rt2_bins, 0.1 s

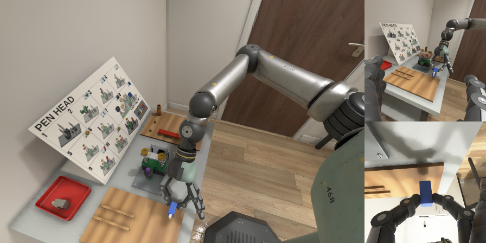R 470 1 74, 0 66 -76, -100 0 0, 13, tips 0 -15 144, 23 90 139, 0 16 146, -23 90 139. L 445 313 225, 34 -94 -7, -94 -35 6, 126, tips 0 76 145, 23 -74 147, 0 -74 147, -23 -74 147. Base. Camera 435 167 642, 14 -65 -74, -96 -27 7

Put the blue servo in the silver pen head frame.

0 127 116 137 129 129 128 255 128 128 128 128 127 129 128 128 128 128 127 129 128 128 128 128 128 128 0 128 128 128 128 128 128 128 128 128 128 128 128 128 128 128
